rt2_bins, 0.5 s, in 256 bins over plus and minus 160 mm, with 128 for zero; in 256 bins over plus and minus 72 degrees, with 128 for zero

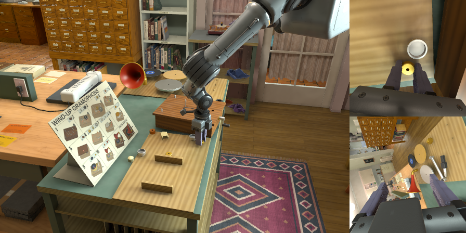R 505 -258 391, 88 -2 -47, -47 -7 -88, 94. L 316 263 24, 0 0 -100, 16 -99 0, 27. Base. Camera -389 1195 798, 60 -64 -49, -73 -68 -1

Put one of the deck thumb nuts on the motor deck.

0 128 128 128 128 128 128 0 129 126 157 128 128 132 254 128 128 128
